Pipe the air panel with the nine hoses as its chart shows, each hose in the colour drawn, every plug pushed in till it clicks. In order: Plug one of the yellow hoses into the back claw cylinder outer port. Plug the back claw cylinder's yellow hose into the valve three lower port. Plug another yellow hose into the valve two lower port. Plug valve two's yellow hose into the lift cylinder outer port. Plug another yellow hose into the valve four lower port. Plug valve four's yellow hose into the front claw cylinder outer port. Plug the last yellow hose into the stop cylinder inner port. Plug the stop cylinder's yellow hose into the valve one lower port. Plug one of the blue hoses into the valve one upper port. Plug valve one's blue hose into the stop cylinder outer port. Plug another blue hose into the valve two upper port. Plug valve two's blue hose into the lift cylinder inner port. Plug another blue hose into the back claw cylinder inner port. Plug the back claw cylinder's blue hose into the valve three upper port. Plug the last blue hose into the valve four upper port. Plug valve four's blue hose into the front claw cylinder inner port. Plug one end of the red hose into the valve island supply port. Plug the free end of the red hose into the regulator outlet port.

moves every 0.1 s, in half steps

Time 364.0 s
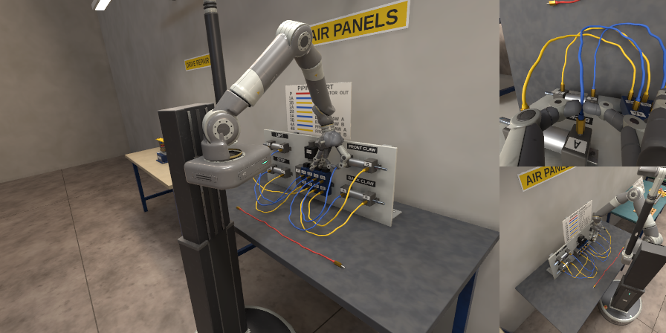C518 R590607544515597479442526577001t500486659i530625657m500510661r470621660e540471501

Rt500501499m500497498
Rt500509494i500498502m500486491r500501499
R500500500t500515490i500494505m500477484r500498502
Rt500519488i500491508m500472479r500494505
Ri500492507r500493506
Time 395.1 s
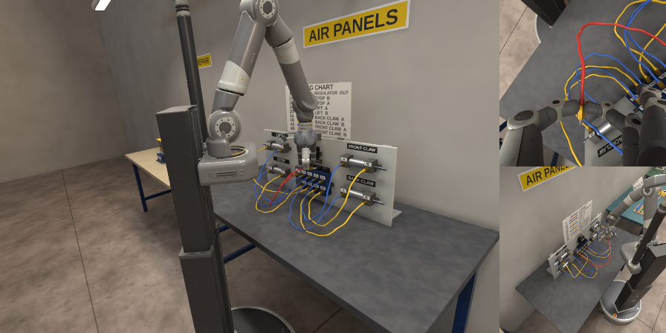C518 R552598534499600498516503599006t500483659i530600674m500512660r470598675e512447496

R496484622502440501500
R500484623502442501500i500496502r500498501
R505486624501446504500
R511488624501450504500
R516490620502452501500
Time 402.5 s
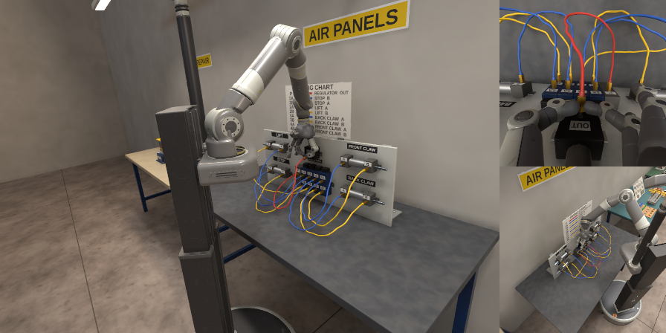C518 R564604593502600501440500580006t500483659i530594676m500512660r470594676e536470523

hold
hold
hold
hold
hold
R505500503
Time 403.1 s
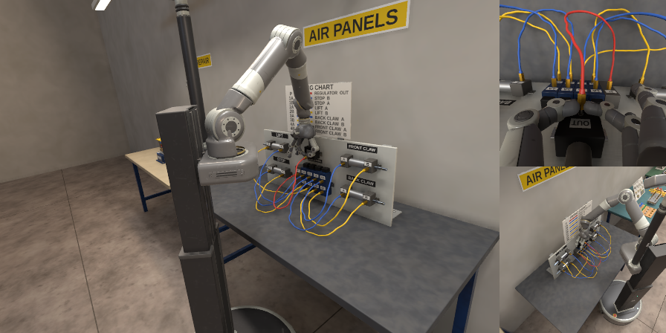C518 R565604593502600501440500580005t500483659i530594676m500512660r470594676e536470523

hold
hold
hold
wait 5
R503498503
hold
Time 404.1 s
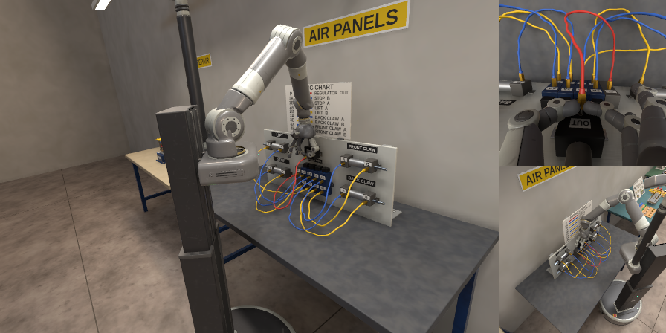C518 R565604593502600501440500580005t500483659i530594676m500511660r470594676e536470523

R502496501
hold
hold
Rm500475483
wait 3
R500498500
R498500499
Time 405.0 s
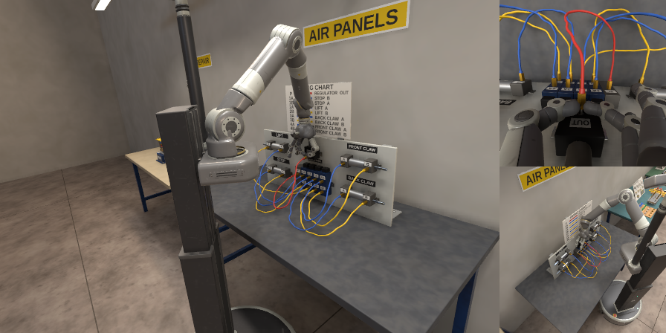C518 R565604593502600501440500580005t500483659i530594676m500511660r470594676e536470523

R492500494
R489500491
R486498489
R487498491
R492500494
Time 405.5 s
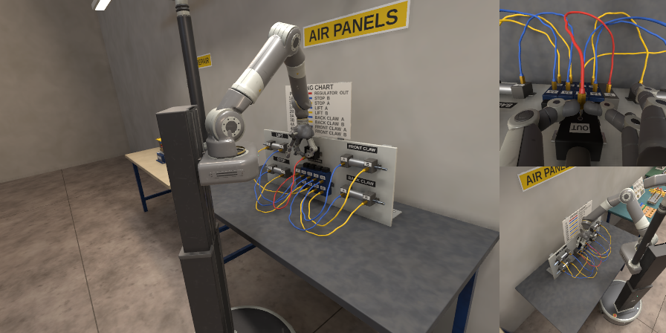C518 R562604591502600502440500580005t500483659i530594676m500512661r470594676e534468522

hold
hold
R499484496
R494468495500502500500
R490458488500506500500
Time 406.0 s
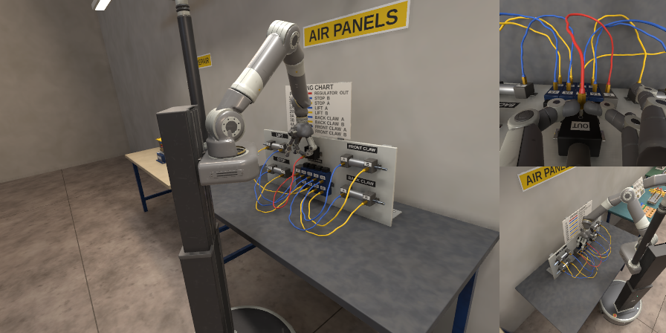C518 R561601591502600501441500580005t500483659i530594676m500512661r470594676e533466520

R484456480500510500500
R469466457501514502500
R455482432501520502500
R443496412500528500500
R436506400499534502500
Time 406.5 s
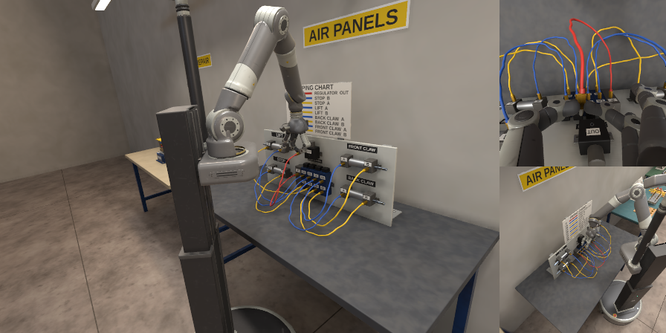C518 R551594576503600502455499590005t500483659i530594676m500512661r470594676e521454511

R433512397499540502500
R438514399499542502500
R447514409499544502500
R461514422499546502500
R479514435499548502500
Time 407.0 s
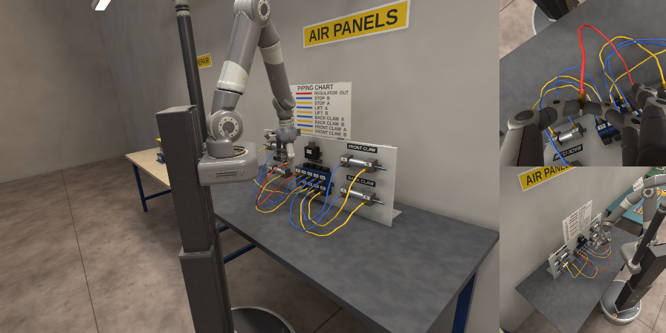C518 R535597550502600501496499600005t500483659i530594676m500512661r470594676e506446502

R497516438501550502500
R526522426501550502500
R555526411499548502500
R577532390499548502500
R580536373498548501500
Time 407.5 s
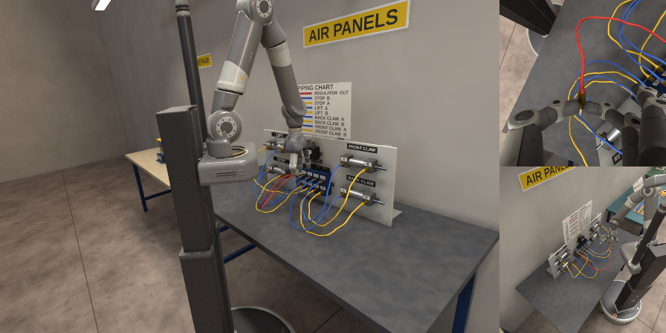C518 R545604527500600501543499590005t500483659i530594676m500512661r470594676e511447497

R562536361498546501500
R540536359498544501500
R520536367499542498500
R506540377498540499500
R499552394498536499500
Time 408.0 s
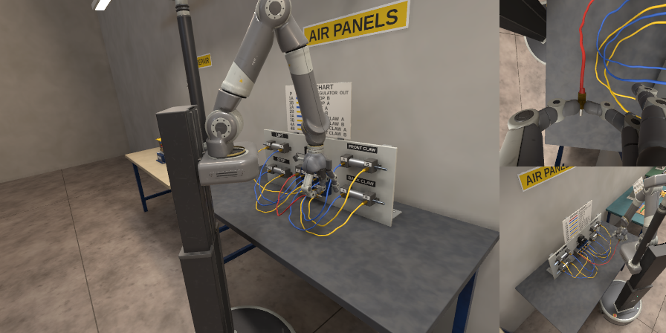C518 R554615490500600501577500564005t500483659i530594676m500512661r470594676e523452482

R500568415498530499500
R498590442498522501500
R497608468498516501500
R496616487
R499614498
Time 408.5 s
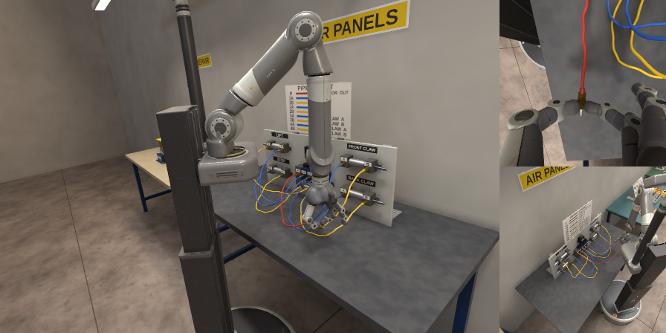C518 R554641475499600500588501547005t500483659i530594676m500512661r470594676e547473476

R501604504
R501592504
R499576502
R499560502
R501546502
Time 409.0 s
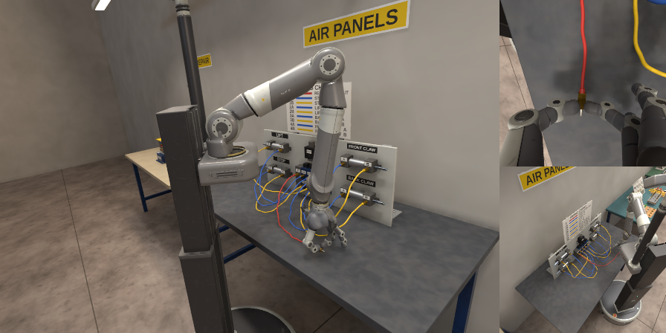C518 R554665475499600500588501548005t500483659i530594676m500512661r470594676e563497480

R501534502
R501520502
hold
hold
hold
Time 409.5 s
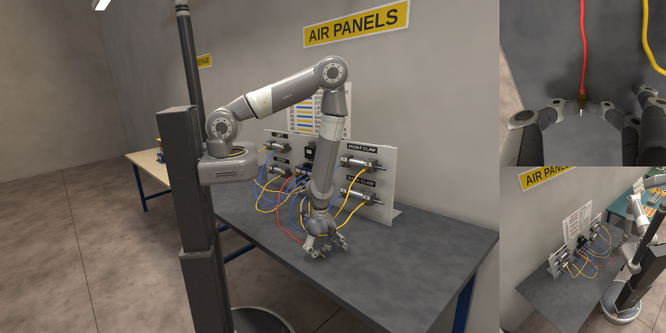C518 R554669476501600500588499548005t500483659i530595676m500512661r470595676e565502480

R500506500t500511493m500484491
Rt500501499m500498499
R500508500499500502500t500499500m500501500
R501510502t500497500m500503500
R501510502t500495500m500504500
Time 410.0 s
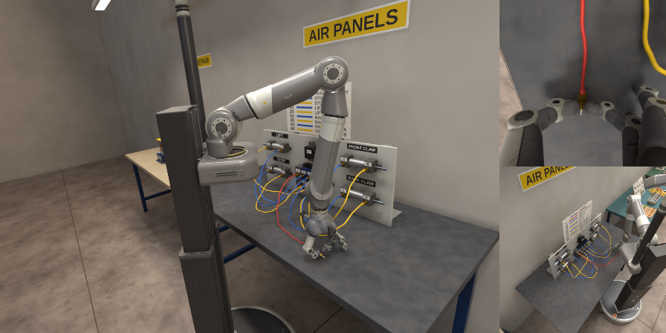C518 R554670475502600501588498548007t500482659i530595676m500513661r470595676e565503479

R501506502t500493500i500506497m500508500r500506497
R501476502t500493499i500518490m500509499r500515493
R502442501t500496499i500521488r500521488
R500426500i500519488r500519488
R498434501i500512491m500501500r500515489
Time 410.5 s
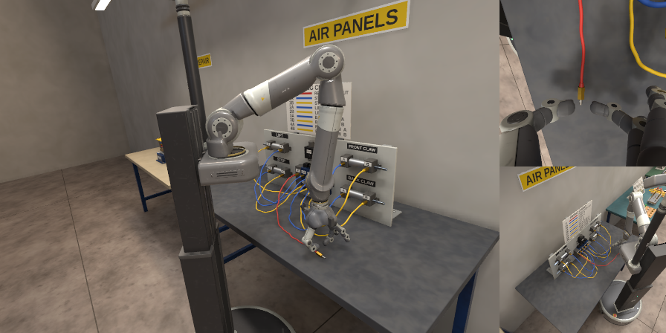C518 R554660476501600500588499548024t500475658i530615664m500523660r470614665e560492479

R498462501i500508493r500510492
Ri500505496
R500500500
Ri500502499
hold
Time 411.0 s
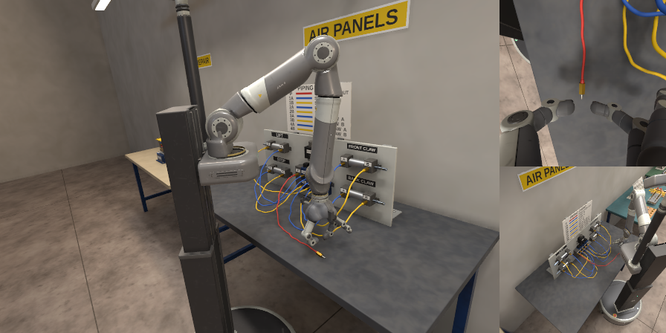C518 R554655476500600500588500548025t500475658i530625657m500523660r470624657e557487479

hold
hold
Ri500501499
R497514505
R490542517
